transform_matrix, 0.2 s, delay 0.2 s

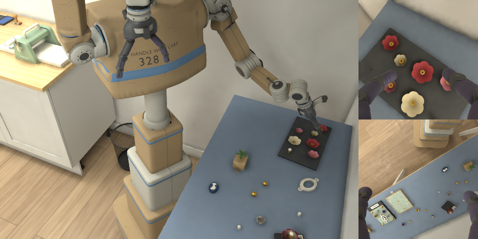R 299 -175 608, 0 0 -100, 0 100 0, 126, tips 0 -74 146, 0 74 147. L 432 547 131, 21 49 -85, 91 -40 0, 65, tips 0 43 146, 0 -39 147. Base. Camera 1043 -509 1148, -63 38 -68, 52 85 0
right matrix: -1.000 0.001 -0.001 0.299 0.001 1.000 0.000 -0.175 0.001 0.000 -1.000 0.608; gripper: 0.126; thumb: 0.000 -0.074 0.146; index: 0.000 0.074 0.147
left matrix: 0.342 0.915 0.213 0.432 0.773 -0.403 0.490 0.547 0.534 -0.003 -0.845 0.131; gripper: 0.065; thumb: 0.000 0.043 0.146; index: 0.000 -0.039 0.147
base: 0.000 0.000 0.000

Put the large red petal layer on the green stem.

right matrix: -1.000 0.001 -0.001 0.299 0.001 1.000 0.001 -0.175 0.001 0.001 -1.000 0.608
left matrix: 0.176 0.979 0.106 0.444 0.838 -0.205 0.505 0.555 0.516 0.001 -0.856 0.080; gripper: 0.068; index: 0.000 -0.041 0.147
